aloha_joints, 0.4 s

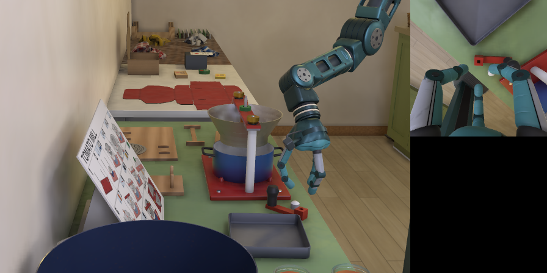R joints -37 30 48 41 -68 96, 416 340 848, 0 0 -100, 32 -95 0, 46, tips 0 -31 153, 27 16 153, -27 15 153. Torso joints 811. Base. Camera 749 1605 1356, -7 -95 -30, -100 7 2
[-0.649, 0.525, 0.832, 0.716, -1.195, 1.680, 0.31, 0.000, -0.031, 0.153, 0.027, 0.016, 0.153, -0.027, 0.015, 0.153, 0.811, 0.000, 0.000, 0.000]

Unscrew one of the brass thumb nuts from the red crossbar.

[-0.649, 0.532, 0.807, 0.721, -1.181, 1.668, 0.31, 0.000, -0.031, 0.153, 0.027, 0.016, 0.153, -0.027, 0.016, 0.152, 0.820, 0.000, 0.000, 0.000]
